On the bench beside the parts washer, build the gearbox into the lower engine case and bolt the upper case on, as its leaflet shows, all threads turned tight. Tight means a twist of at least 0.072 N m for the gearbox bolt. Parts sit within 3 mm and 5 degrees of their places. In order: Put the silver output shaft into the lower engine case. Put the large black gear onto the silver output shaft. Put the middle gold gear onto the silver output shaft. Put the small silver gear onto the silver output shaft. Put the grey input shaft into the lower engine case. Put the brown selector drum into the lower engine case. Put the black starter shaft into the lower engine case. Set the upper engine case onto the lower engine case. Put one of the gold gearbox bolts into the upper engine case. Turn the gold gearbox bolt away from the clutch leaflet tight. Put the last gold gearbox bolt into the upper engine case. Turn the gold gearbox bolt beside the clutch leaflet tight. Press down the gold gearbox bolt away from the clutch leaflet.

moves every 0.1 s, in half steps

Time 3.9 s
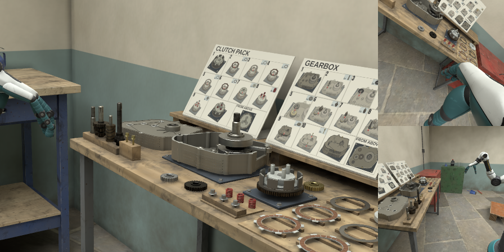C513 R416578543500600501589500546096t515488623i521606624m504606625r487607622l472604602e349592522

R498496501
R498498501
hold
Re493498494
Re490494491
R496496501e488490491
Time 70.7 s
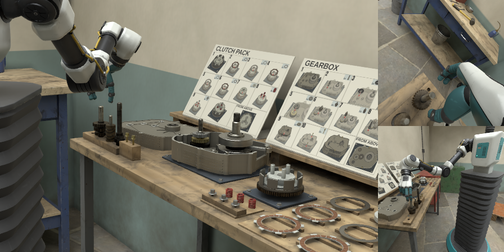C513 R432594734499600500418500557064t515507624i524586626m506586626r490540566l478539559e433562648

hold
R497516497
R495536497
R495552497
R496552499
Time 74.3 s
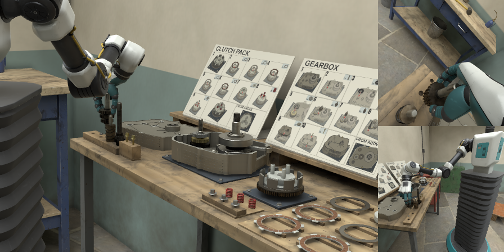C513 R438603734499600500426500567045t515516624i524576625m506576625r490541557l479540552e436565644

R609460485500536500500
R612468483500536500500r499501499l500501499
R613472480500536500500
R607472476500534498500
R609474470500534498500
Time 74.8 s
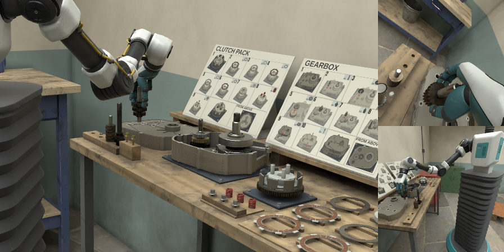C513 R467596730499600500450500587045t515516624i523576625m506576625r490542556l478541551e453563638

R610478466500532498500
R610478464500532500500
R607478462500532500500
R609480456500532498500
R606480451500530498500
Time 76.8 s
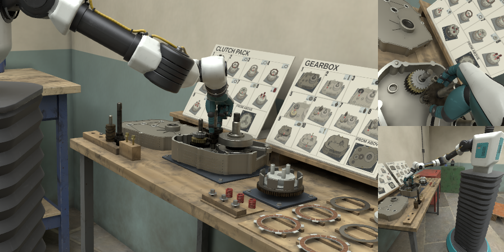C513 R526606686499600499526501597045t515516624i523576625m506576625r490542556l478541551e491546588

Rt501532491r500501500
hold
R496490499
hold
hold
hold
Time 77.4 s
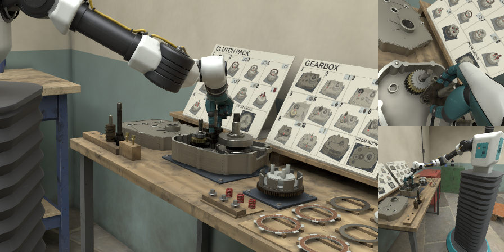C513 R526606686499600499526501597045t514516624i523576625m506576625r490543556l478541551e491546588

R496494501
R497496503
R497500503
R498502501
R496506499
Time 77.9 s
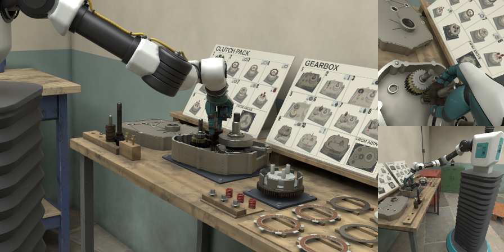C513 R526608686499600499526501597045t514516624i523576625m506576625r490543556l478541551e489549589

R496506499
R496508499
R496510499
R497508497
R498502500
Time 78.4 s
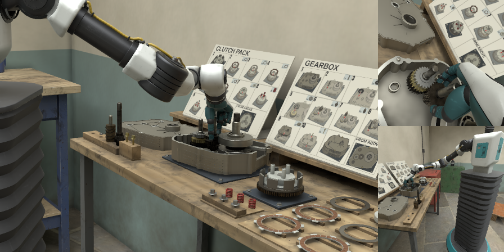C513 R526612686499600499526501597045t514516624i523576625m506576625r490543556l478541551e487552590

R498498500
R496494499
Rt503532492
hold
hold
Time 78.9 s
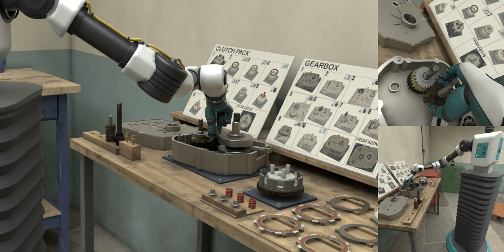C513 R526612686500600499526501597045t514516624i523576625m506576625r490543556l478541551e487553590

R499498498t501517497i499492499m500491498
Rt499500500i500500501m500499500
Rt500498500i500502500m500502500
R496494499500498500500t500497500i500504500m500504500
R496474499500486500500t501492499i500509499m500509499r500499502l500499501
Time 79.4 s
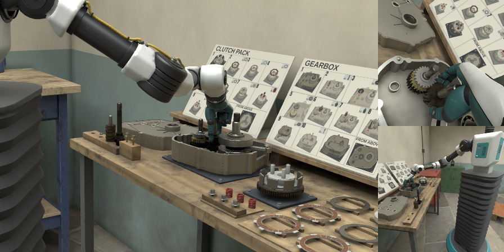C513 R526612686500600499525501597053t514512624i523579626m506580626r490543556l478541551e487553590

R498450500500474500500t501493500i500507500m500507500r500498504l501497503
R499432498500466500500t501497500m501503500r500499503l501498505
R496428499500462502500t500501500r500499506
R494424500500460502500t500503500i500499500
R490428506500462500500r500499505l500500502
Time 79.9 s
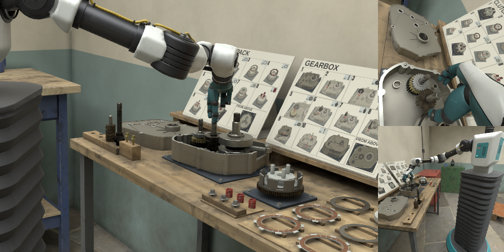C513 R525596687500600499494501600061t515508624i523585626m507585625r490540564l479539556e494539590

R478440521500462500500r500500502
R461460538500462500500r500500502l500500502
R446476548500460502500
R438486550500460500500l501500502
R431492550500460500500
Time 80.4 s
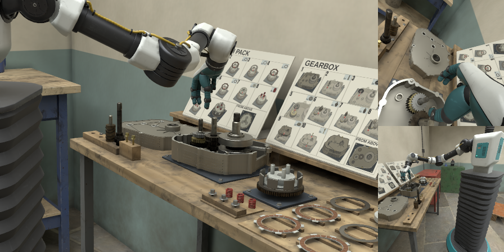C513 R514588697500600500460500592060t515509624i523584626m507585625r490540566l479539559e489545604

R428494546500462500500
R423496544500462500500
R419498543500462498500
R413502542500462500500
R409502541500462500500
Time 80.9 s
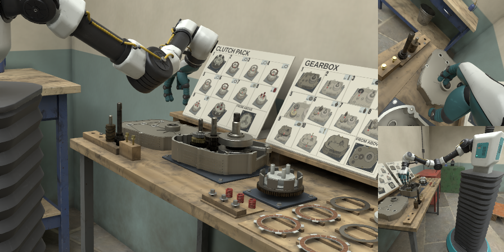C513 R494589708500600500432500573060t515509624i523584626m507585625r490540566l479539559e478553622

R403502539500462500500
R395502539500462500500
R392502534500464500500
R391502530500466500500
R390504525500468500500
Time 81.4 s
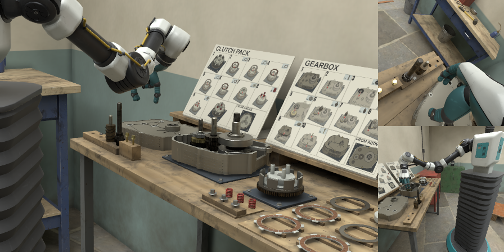C513 R468591718500600500412500548060t515509624i523584626m507585625r490540566l479539559e462558636

R389506521500470500500
R389508513500472500500
R393514506500474500500
R414528498500480500500
R444538494500486500500
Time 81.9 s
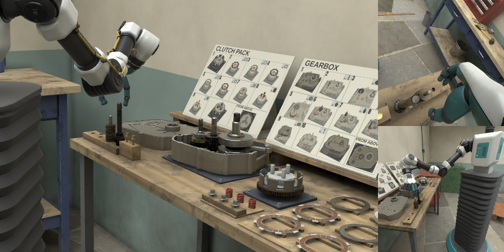C513 R443596720500600500404500528060t515509624i523584626m507585625r490540566l479539559e445563643

R473528493500492500500
hold
hold
hold
R498516500t500505500i500496500m500495500
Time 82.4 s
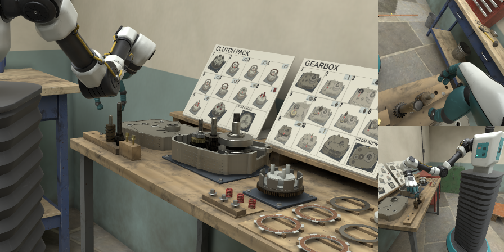C513 R441599719500600500403500526060t515509624i523584626m507584625r490540566l479539559e442564643

R498538500
R497552497t500505500i500496500m500495500
R499554498t500504500i500495500m500495500
R499552498i500498500m500498500
R499546498t501512499i500494499m500494499r500500498l500501498
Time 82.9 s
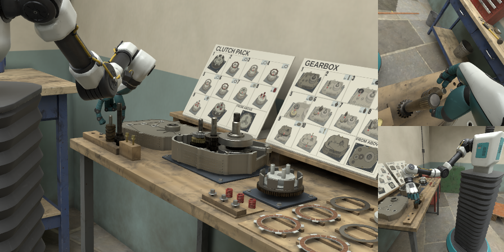C513 R442611720500600499403500526046t515516624i523578626m506577625r490540566l479539559e441565642

R497528497t500503500i500497500m500497500r500500499l500501500
Rt500510499i500493499m500494499r500500498l500500499
Rt499495500i500502500m500502500r500500501l500500501
hold
Rt500494501
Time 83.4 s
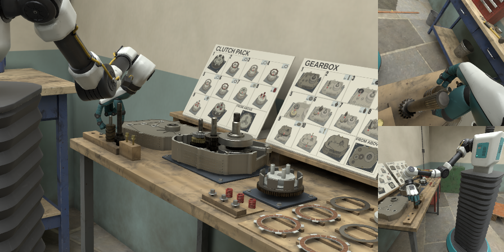C513 R441615719500600500403500526042t515519624i523576625m506575625r490540566l478539559e440566642

Rt500503500i500497500m500497500
Rt500505500i500495500m500496500
Rt500506500m500496500
Ri500496500m500496500
Rt500503500i500496500m500496500
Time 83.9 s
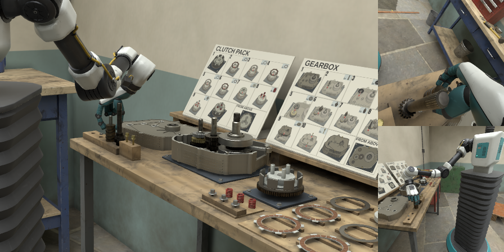C513 R441615719500600500403500526031t515524624i523570625m506570625r490540566l478540559e440566642

Rt500504500i500496500m500496500
Rt500499500i500496500m500496500
Rt500503500i500499500m500499500
Rt501513497i499495499m500496498r500500498l501500498
Rt502523494i499492498m499492497r500500497
Rt502524492i499489497m499490496r500500497l501500497
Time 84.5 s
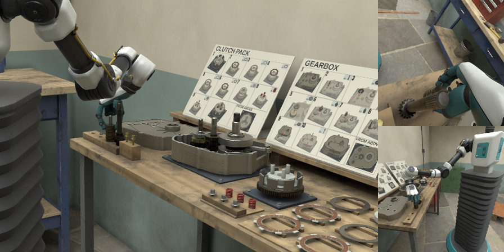C513 R441615719500600500403500526026t515527624i523568625m506568625r490540564l479540558e440566642

Rt502524492i499487496m499488495r500500497
R498496500500498500500r500500497l500500498
Rm500488496r500500497l500500498
R496496499500500500500r500500497l500500498
R497478497500508500500
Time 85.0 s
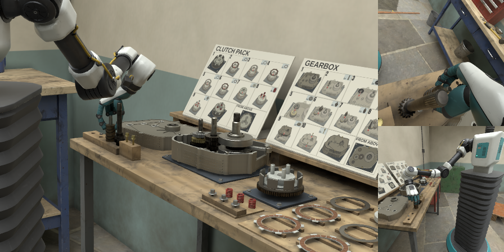C513 R441615720500600500403500525025t515527624i524567625m506567625r490540560l479540554e440565642

R499458498502516500500r500501497l500501498
R510434501502522500500
R524424504500526500500
R552426507500532500500r500501499l500501499
R577438507500538500500
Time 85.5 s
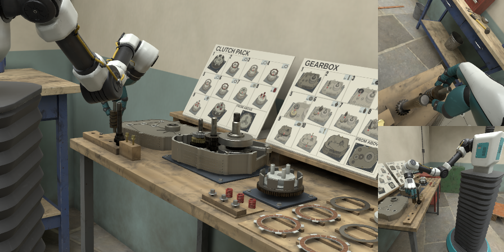C513 R446602721500600500410500544025t515527624i524567625m506567625r490541557l478541552e446566639

R598452503500540500500
R606460498500542500500r499501499
R605468494500542500500
R604472490500542498500
R601474485500540498500
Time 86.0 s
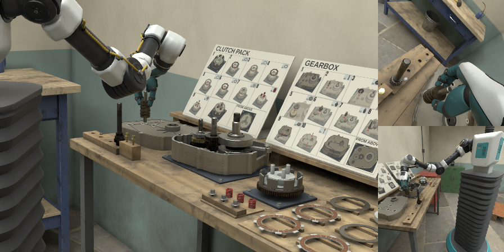C513 R470594721499600499429500570025t515527624i524567625m506567625r490542556l478542551e461561634

R602474481500540498500
R601478478500540500500
R601480477500542498500
R600484474500542498500
R598484472502542499500
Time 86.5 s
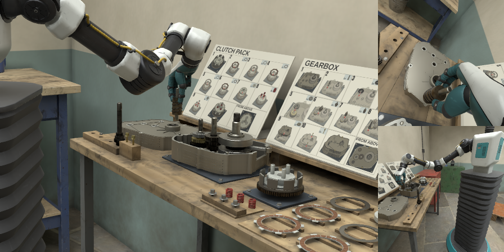C513 R499590716500600499462500592025t515527624i524567625m506567625r490542556l478542551e473555626

R595488469502540500500
R594490464500540500500
R592498462500542498500
R589508459500542498500
R572532461500540498500
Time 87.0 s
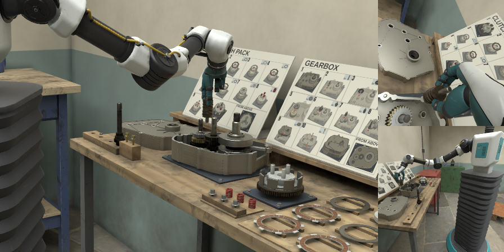C513 R522590709499600500493500600025t515527624i524567625m506567625r490542556l478542551e481550618

R554552466500540498500
R526564480498536500500i497487496r500501499l500500499
R506560491500530500500
R496538499500518498500
hold
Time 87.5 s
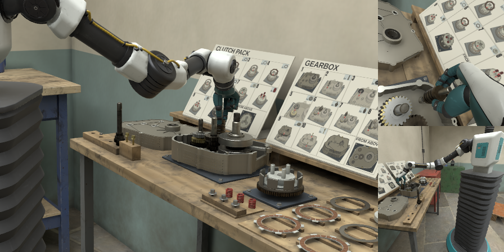C513 R532605704499600500525500597025t515527624i523567625m506567625r490543555l478542551e479555616

R496494499
hold
hold
hold
R495496497
R495498495
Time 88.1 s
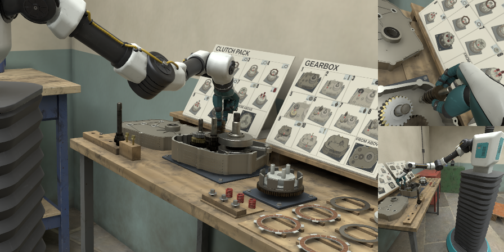C513 R532606704500600500525500597025t515527624i523567625m506567625r490543555l478542551e479556616

R495502495
R497502497
R497506497
R497508497
R497510497
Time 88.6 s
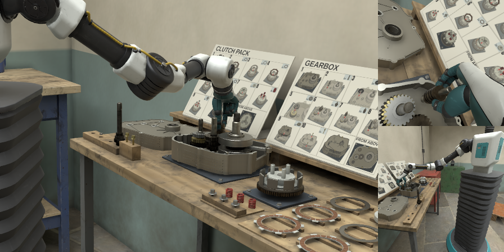C513 R532609704500600500525500597025t515527624i523567625m506567625r490543555l478542551e478557616

R497512497
R497508497
R497504497
hold
hold
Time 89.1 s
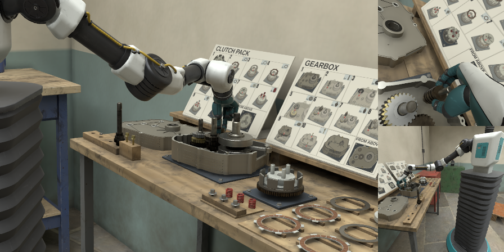C513 R532612704500600500525500597025t515527624i523567625m506567625r490543555l478542551e477557617

R497498497t502518495i499490497m500491497
Rt500506499i500496499m500497499
Rt500499500i500501500m500501500
R497494497t500497500i500503500m500503500
R497472497t500496500i499505500m500505500
R496446499500498500500t500492500i500508500m500508500r500498504l501499504
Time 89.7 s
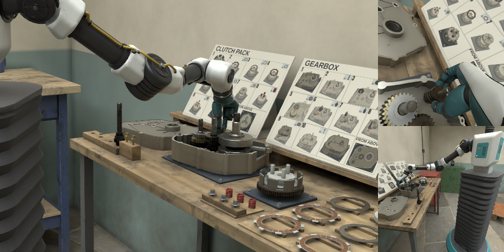C513 R532610703500600500525500597032t515523624i523571625m506570625r490543555l478542551e477557616

R490418498500496500500t500494500i500505500m500505500r500499503l500499503
R480408499500494500500t500497500r500498506l501498505
R446426501500494500500i500499500r500499504l500499503
R412456504500494500500l500500503
R394482504500492502500r500500502l500500503
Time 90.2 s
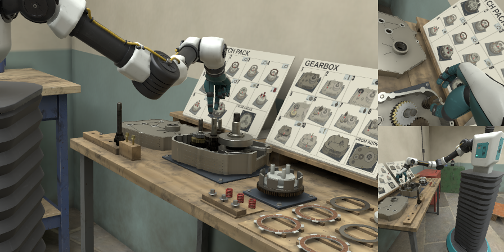C513 R522593704500600500521500598042t514518624i523575625m506575625r490541562l478540556e482555609

R391488505500492502500r500500502l501500502
R389490505500494502500r500500502
R391490507500494500500r500500502l501500501
R391488507500494500500r500500502
R391486505500494500500
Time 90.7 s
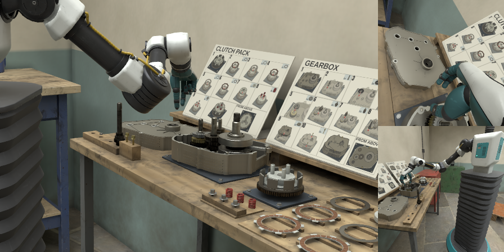C513 R495591705500600500515500599042t514518624i523575625m506575625r490540565l479539559e476564605

R391482505500494500500
R391480505500494502500
R393476506500494502500
R394474504500494500500
R394470504500494500500
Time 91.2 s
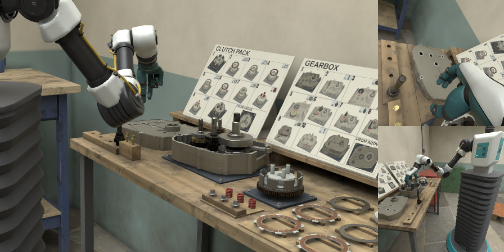C513 R471587706500600500511500599042t514518624i523575625m506575625r490540566l479539559e458576612

R398470503
R419488502498498500500
R442506502
R469510500
hold
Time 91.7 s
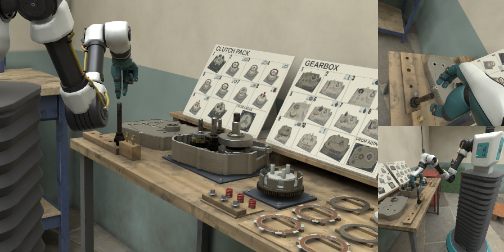C513 R450585707500600500509500600042t514518624i523575625m506575625r490540566l479539559e437582619

R499498498
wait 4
R498498500
R498498500
hold
hold
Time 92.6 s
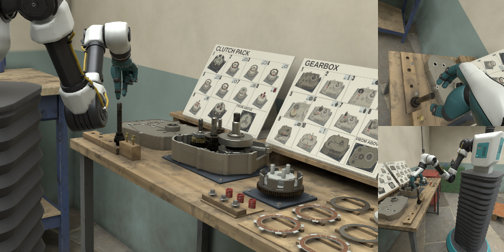C513 R450585707500600500508500600042t514518624i523575625m506575625r490540566l479539559e437582619

R496512501t501505500i500495500m501495500
R498528501
R498538500t500505500i500495500m500495500
R499540498i500499500m500499500
R498538500t501511498i500495499m500495499r500500498l500500499
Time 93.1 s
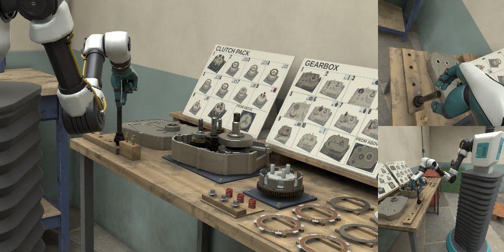C513 R450594707500600500508500600030t515524624i523569625m506570625r490540566l479539559e436583616

R498534500t500503499i500498499m500498499r500499500l500499500
R498518500t501509498i500495499m500495499r500500498l500500499
Rt499496501i500502501m500501501r500500501l500500501
Rm500502501
hold
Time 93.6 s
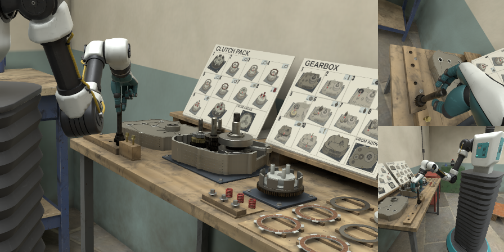C513 R450597707500600500508500600026t515527624i523568625m506568625r490540566l478539560e435584614

hold
Rt500499500
hold
R499498498
hold
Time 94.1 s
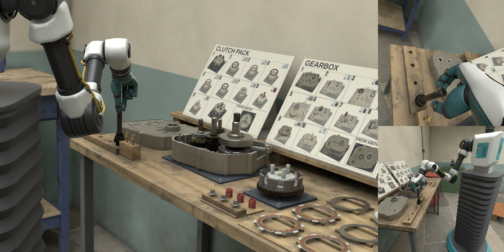C513 R450597707500600500508500600028t515525624i523568626m506568625r490540566l478539560e436584614

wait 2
Rt500505500i500495500m500495500
hold
Rt500505500i500494500m500495500
Rt500504500i500494500m500495500
Rt500504500i500494500m500495500
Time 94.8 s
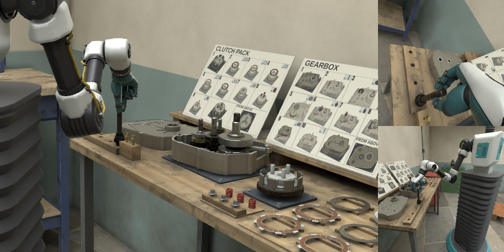C513 R450597707500600500508500600017t515531624i523562626m506563625r490540566l478539560e436585614

Rt500504500i500494500m500495500
Rt500499500m500495500
Rt500499500i500499499m500495500
Rm500494500
Rt501506499i500496499m500499499
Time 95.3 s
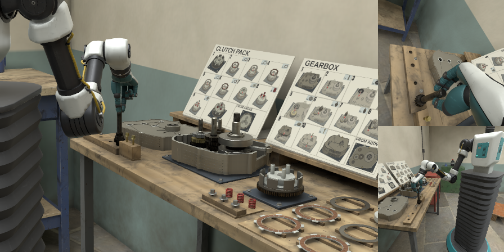C513 R450597707500600500508500600011t515530625i524557625m507555626r490540566l478539560e436584614

Rt501512497i499494499m500498498r500500498l501500498
Rt501510497i499495499m500499498r500500497
Rt500509497i499494498m499497498r500500497l501500497
Rt501510497i499493498m499496498r500500497
Rt501511497r500500497l501500497
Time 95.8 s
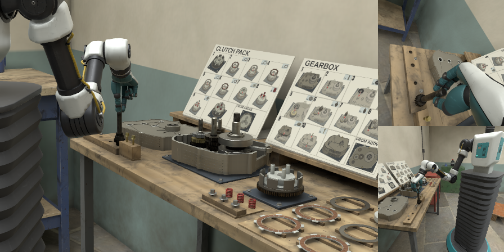C513 R450598707500600500508500600008t515533624i525556626m506555625r490540562l479539556e436585613

Rr500500497
R498486500500502500500t501511497i498493497m500496498r500500497l500500498
R498466500500508500500r500501497l500500498
R498442500502514500500t502512497i498492497l500501498
R499428498502518500500t502514496m500495498r500501498l500501498
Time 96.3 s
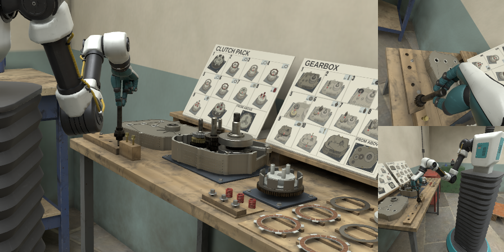C513 R450591707500600500515500599007t515533624i525556626m506555625r490541558l479540553e435584616

R505422497500520500500i497491497
R512428495500522498500m500494497r500501499l500501499
R522438493500524498500i497490496
R534454488500526500500r499501499l500501499
R550466484500528500500
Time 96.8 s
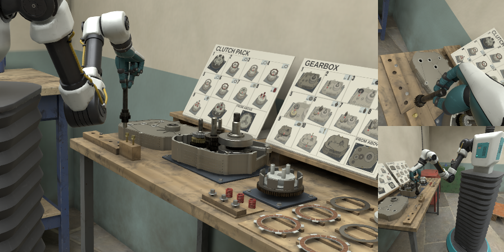C513 R456577706500600501535499594007t515533624i524556626m507555625r490542556l478541551e436580623

R561476479500528500500
R572482475500528498500
R582484472500530498500
R587486467500530498500
R590486463500530498500
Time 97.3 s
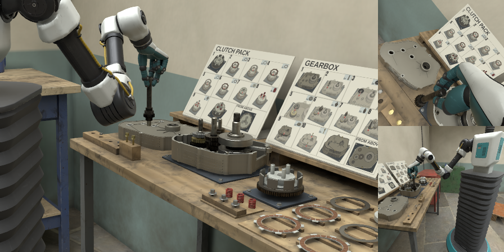C513 R477574699501600501558499582007t515533624i524556626m507555625r490542556l478542551e455576617

R589488461502528499500
R587488460502528499500
R576490462500528498500
R565492465500530498500
R553500470500530498500m499495498r500501500
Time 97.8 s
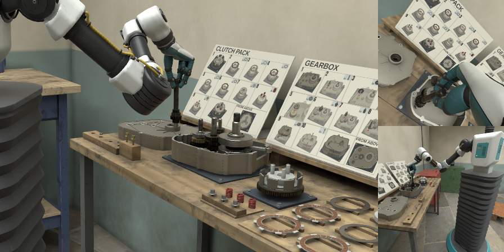C513 R496573691502600501575498566007t515533624i524556626m507555625r490542556l478542551e477563602

R541512478500528498500
R527524484500526500500
R515532489500524500500
R506538493500520498500
R501546496500518498500
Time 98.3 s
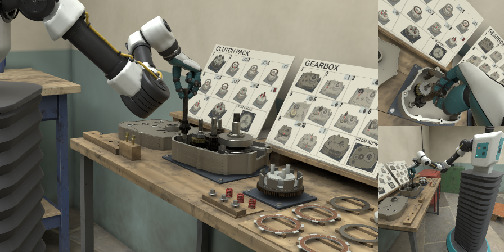C513 R503582687503600502588497547007t515533624i524556626m506555625r490543556l478542551e476565600

R496540499500514498500
R496518499
hold
hold
hold
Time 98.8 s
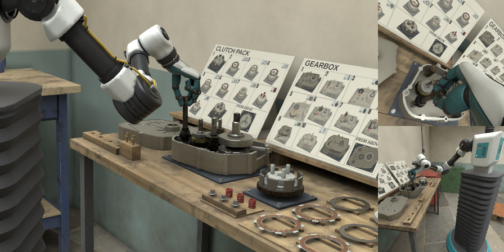C513 R503587687503600502590497543007t515533624i524556626m506555625r490543556l478542551e472569601

R498496500
R498498500
R498500500
R498500500
R498500500
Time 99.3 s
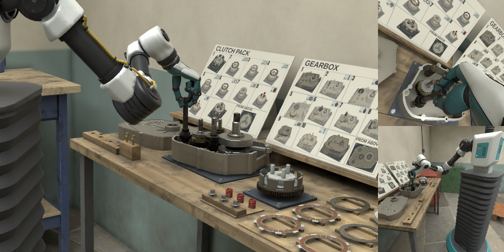C513 R504588687503600501590497543007t515533624i524556626m506555625r490543556l478542551e472569601

R498500500
R498500500
R498500500i498489495m500496498
R498502500
R496502499
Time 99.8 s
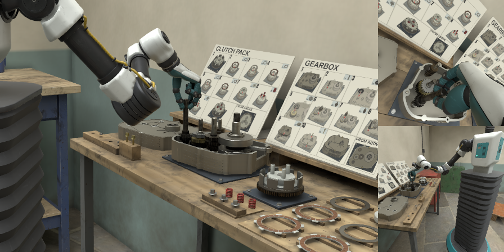C513 R504589687503600502590496543007t515533624i524555625m506555625r490543556l478542551e471570600

R497504497
R497504497
R498504500500500502500
R498504500
hold
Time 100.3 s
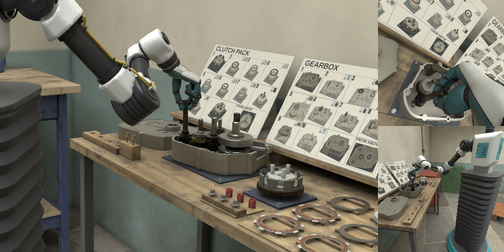C513 R504590687503600502590497543007t514533624i524555625m506555625r490543556l478542551e471570600

hold
hold
R498492500
R498480500
R498480500
hold
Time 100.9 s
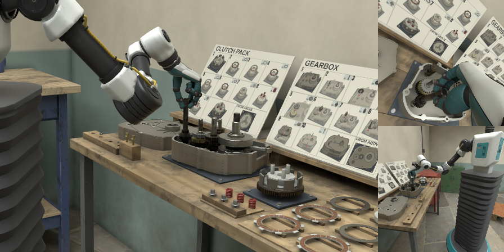C513 R504588687502600501590497543007t514533624i525555625m506555625r490543556l478542551e472569600

R494494499
hold
R494496499
R496496499
R497498497
